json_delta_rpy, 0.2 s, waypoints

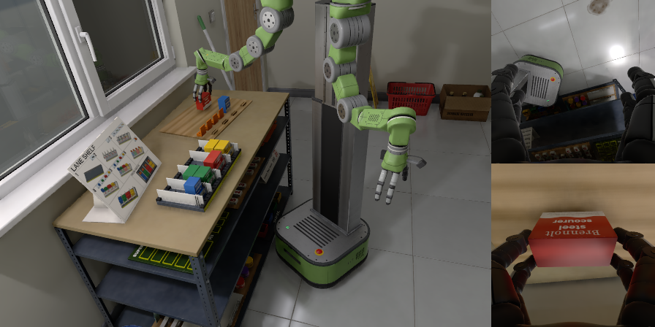R 210 -784 92, 8 -16 -98, 88 47 0, 92, tips 19 -55 147, 18 54 147, -18 54 147, -18 -55 147. L 212 526 145, 0 0 -100, 97 26 0, 126, tips 18 74 147, 18 -74 147, -18 -74 147, -18 74 147. Base. Camera 1125 1075 957, -44 -70 -56, -81 58 -10

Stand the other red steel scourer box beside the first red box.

{"right": {"position": {"x": 18.4, "y": 30.4, "z": 27.9}, "rotation": {"roll": -0.1, "pitch": -0.3, "yaw": 0.5}, "grip": 0.62, "thumb": {"thumb_x": 0.0, "thumb_y": 15.5, "thumb_z": 0.0}, "index": {"index_x": 0.0, "index_y": -22.6, "index_z": -0.1}, "middle": {"middle_x": 0.0, "middle_y": -22.0, "middle_z": 0.0}, "ring": {"ring_x": 0.0, "ring_y": 23.5, "ring_z": -0.2}}, "left": {"position": {"x": 0.0, "y": 0.4, "z": -0.3}, "rotation": {"roll": -0.1, "pitch": 0.0, "yaw": 0.0}}, "base": {"forward": -0.1, "left": -0.1, "turn_left": 0.0}}
